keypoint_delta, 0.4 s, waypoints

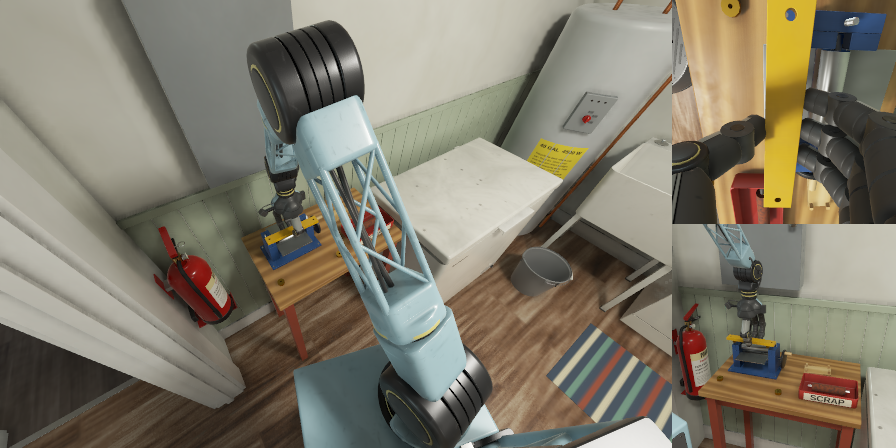R -163 742 642, 0 100 0, -55 0 84, 26, tips 0 -27 175, 30 23 178, 0 22 178, -30 22 178. Camera 917, 0 75 67, 100 0 0

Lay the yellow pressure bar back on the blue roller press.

R468494544493501514509501489t500527489i500485495m500485495r500484494
